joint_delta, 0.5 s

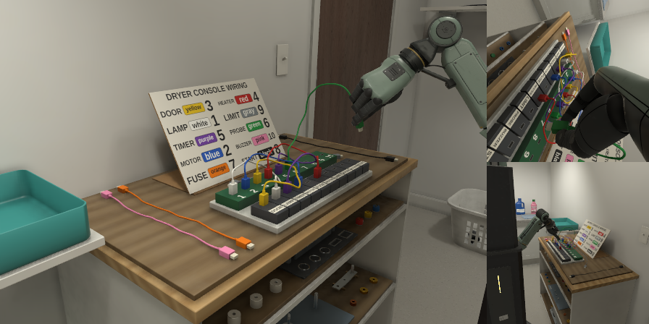R joints 93 4 138 28 -100 -81, 146 -454 1051, -18 -60 -78, 98 -18 -9, 3, tips 19 39 148, 22 69 150, 8 54 75, -13 51 67. Torso joints 697. Base. Camera 1099 -77 1267, -74 -59 -32, -62 79 0

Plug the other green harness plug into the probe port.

R600439320740717208497t507534486i506469486m500500500r500501500 B500500500
